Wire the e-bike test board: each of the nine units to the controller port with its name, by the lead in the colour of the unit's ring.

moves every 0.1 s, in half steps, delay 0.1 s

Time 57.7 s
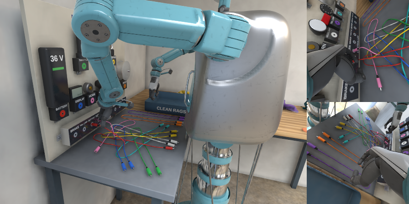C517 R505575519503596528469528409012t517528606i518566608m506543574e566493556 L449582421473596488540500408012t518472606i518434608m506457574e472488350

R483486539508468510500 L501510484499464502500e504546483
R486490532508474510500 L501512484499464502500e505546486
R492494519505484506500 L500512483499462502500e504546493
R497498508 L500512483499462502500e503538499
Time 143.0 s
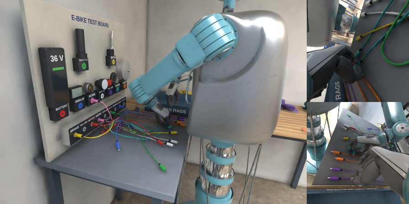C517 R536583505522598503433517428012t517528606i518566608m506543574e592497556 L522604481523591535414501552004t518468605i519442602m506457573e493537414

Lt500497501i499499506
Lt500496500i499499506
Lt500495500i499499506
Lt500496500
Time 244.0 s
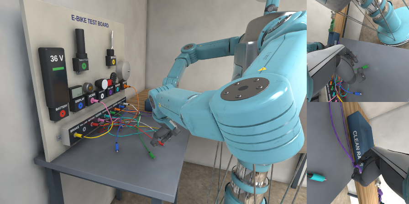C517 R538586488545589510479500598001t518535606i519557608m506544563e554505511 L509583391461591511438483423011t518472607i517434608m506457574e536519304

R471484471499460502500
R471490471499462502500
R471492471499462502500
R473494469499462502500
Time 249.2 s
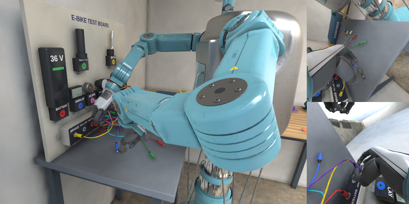C517 R448574417464593511471500404001t517535606i523556607m506545563e496495493 L483583379459591503456483412011t518472607i517434608m506457574e526519300

hold
Rt502509496
hold
hold
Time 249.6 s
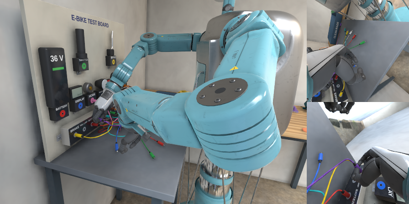C517 R448574417464593511471500404001t517535606i519557607m506545563e496495494 L483583379459591503456483412011t518472607i517434608m506457574e526519300

hold
R488512499503500507500
R477526501505500513500
R472538505t502510496i503489492
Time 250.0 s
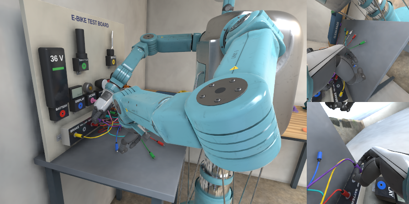C517 R445577417460591512471500404001t517535606i519557607m506545563e496498493 L482583379459591503456483412011t518472607i517434608m506457574e526519300

R472544510t501509496i502490493
R476542510498500496500
R480538508497500493500e503524485
R483532508497500493500e504526491
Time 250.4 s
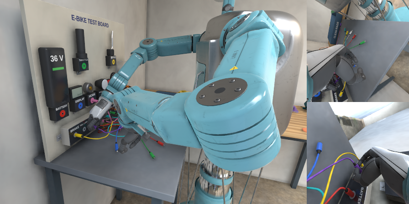C517 R440586419461591512471500404001t518535606i519557607m506545563e496503489 L482583379459591503456483412011t518472607i517434608m506457574e526519300

R487528508497500493500t502510496i503489492e503524492
R492514504t501509497i502490493e502512494
R496504502e501504498
Rt501509496e500502500
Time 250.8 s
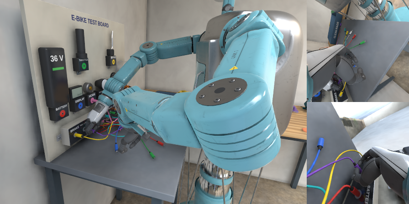C517 R438589420464593511471500404002t518535606i518557607m506545563e497506488 L482583379459591503456483412011t518472607i517434608m506457574e526519300

hold
R498500499
R494502498501494503500
R488504499501490506500e501508496
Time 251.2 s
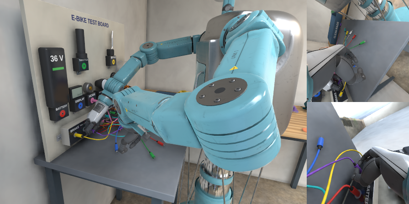C517 R438590420463592510473500404002t518535606i519557607m506545563e497507487 L482583379459591503456483412011t518472607i517434608m506457574e526519300

R486504503501492506500e503514499
R491502503e502512501
R491498503e502510501
R493500503e502510501
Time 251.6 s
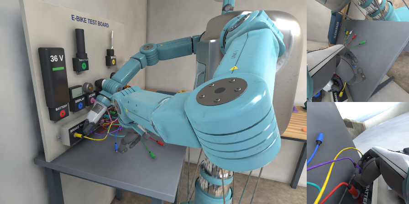C517 R435590421460591509476500403002t518535606i519557607m506545563e497509488 L482583379459591503456483412011t518472607i517434608m506457574e526519300

R493498503e503508502
R492492504e503506507
R492490504t501510496i503489492
R492490504t501513494i503487490
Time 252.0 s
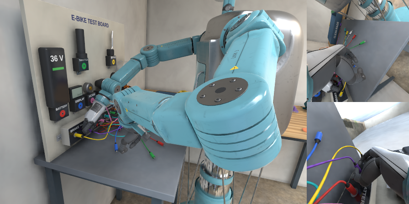C517 R434589421461591509476500403002t519534606i519557607m506545563e498510488 L482583379459591503456483412011t518472607i517434608m506457574e526519300

Rt501515492i504485489
Rt501518490i504483487
Rt501520488i505481485
Rt501522486i505480483
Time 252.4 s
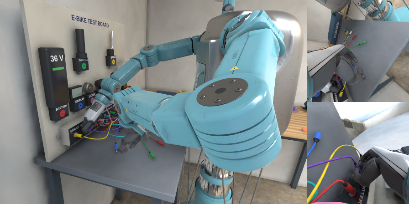C517 R434588421461591509476499403002t519534606i519557607m506545563e498510489 L482583379459591503456483412011t518472607i517434608m506457574e526519300

hold
hold
R495500504
R494500505
R490500508
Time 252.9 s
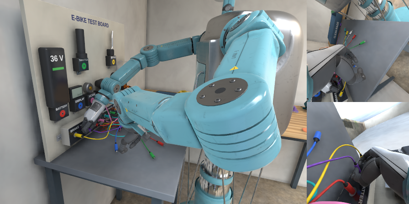C517 R434589421461591509476499403002t519535606i519557607m506545563e498510488 L482583379459591503456483412011t518472607i517434608m506457574e526519300

R486500510
R483498515
R480494518502502501500
hold
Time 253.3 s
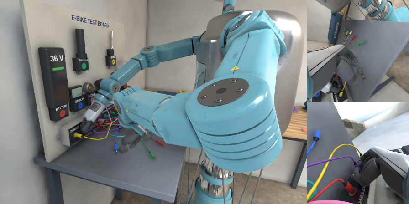C517 R432589422461592509477500403001t519535606i519557607m506545563e498511488 L483583379459591503456483412011t518472607i517434608m506457574e526519300

R487496515
hold
hold
R496498507
R500498500
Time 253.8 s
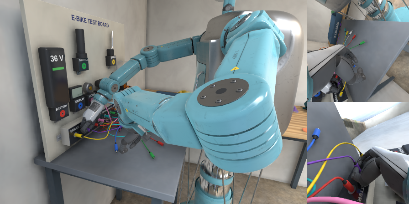C517 R432589422461591510476500403001t520535606i519557607m506545563e498511488 L482583379459591503456483412011t518472607i517434608m506457574e526519300

R504500498
R504500498
hold
R503500499t500516491i504483488
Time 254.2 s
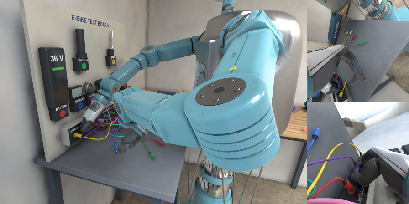C517 R432589422460591510476500403001t519535606i519557607m506545563e498510488 L482583379459591503456483412011t518472607i517434608m506457574e526519300

Rt500506497i501493496
R500500500t500499500i500501500
R500500500
Rt500498500i500502500
Rt500497501i500502500
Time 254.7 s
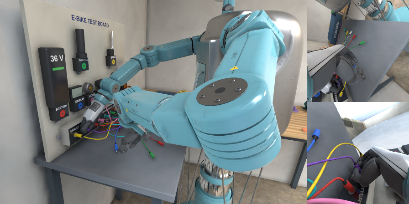C517 R433589422460591510476500403004t519534606i518559607m506545563e498511488 L482583379459591503456483412011t518472607i517434608m506457574e526519300

Rt500494500i500506500m500499502
Rt499493500i499507500m500499505
Rt499497500i499505500m500500506
Rm500500506
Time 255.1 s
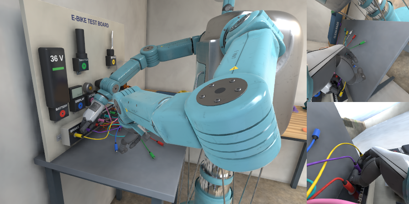C517 R432589422460591510476500403013t518527606i518566607m506544567e498511488 L482583379459591503456483412011t518472607i517434608m506457574e526519300

R503498499t499501500m500500506 L499500502500498500500
R512484496m500499505 L496498507501484498500
R523468494 L492498516502470497500
R539458495501500498500e495460528 L491498520502462497500
